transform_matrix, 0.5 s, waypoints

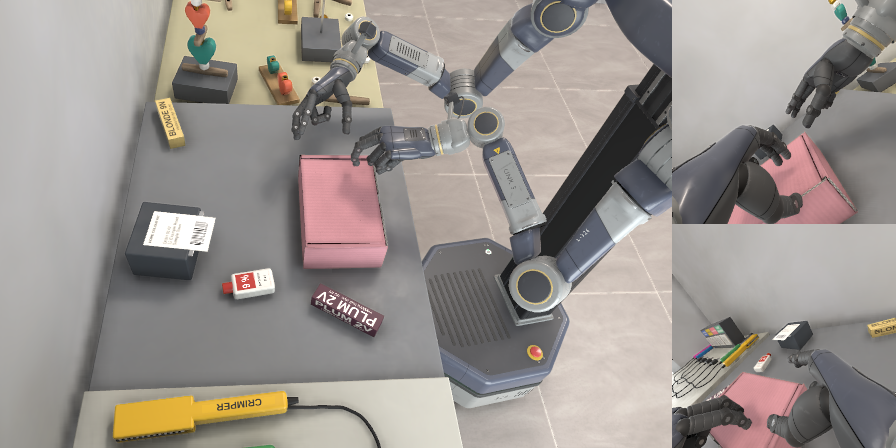R 542 -138 131, -6 89 -44, 99 9 5, 85, tips 15 20 124, 22 118 119, 4 122 122, -10 40 66, -22 39 59. L 479 -61 102, 47 -9 -88, -86 17 -48, 45, tips 15 -17 125, 24 -77 126, 6 -76 126, -10 -40 66, -21 -39 59. Base. Camera 788 624 888, -21 -56 -80, -97 22 10
right matrix: -0.086 0.995 -0.056 0.542 0.439 0.088 0.894 -0.138 0.895 0.052 -0.444 0.131; gripper: 0.085; thumb: 0.015 0.020 0.124; index: 0.022 0.118 0.119; middle: 0.004 0.122 0.122; ring: -0.010 0.040 0.066; little: -0.022 0.039 0.059
left matrix: -0.195 -0.858 0.474 0.479 -0.981 0.172 -0.092 -0.061 -0.003 -0.483 -0.876 0.102; gripper: 0.045; thumb: 0.015 -0.017 0.125; index: 0.024 -0.077 0.126; middle: 0.006 -0.076 0.126; ring: -0.010 -0.040 0.066; little: -0.021 -0.039 0.059
base: 0.000 0.000 0.000

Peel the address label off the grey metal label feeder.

right matrix: -0.024 0.988 0.152 0.544 0.695 -0.093 0.713 -0.137 0.719 0.123 -0.684 0.136; thumb: 0.015 0.021 0.124; index: 0.022 0.117 0.119
left matrix: -0.214 -0.810 0.546 0.575 -0.977 0.178 -0.118 -0.031 -0.002 -0.559 -0.829 0.138; thumb: 0.015 -0.016 0.124; middle: 0.006 -0.077 0.126
